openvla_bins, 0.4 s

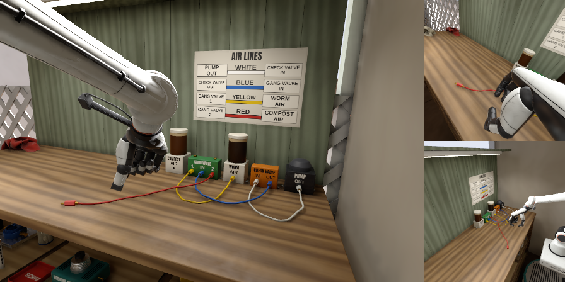R -235 111 588, -37 90 20, -8 -25 97, 18, tips 24 39 155, 24 94 157, 9 62 105, -14 57 93, -30 55 84. Base. Camera 329, 4 -98 -19

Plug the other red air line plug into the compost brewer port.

129 128 127 128 128 128 34 128 128 128 128 128 128 128 128 128 128 128 128 128 128 128 128 136 128
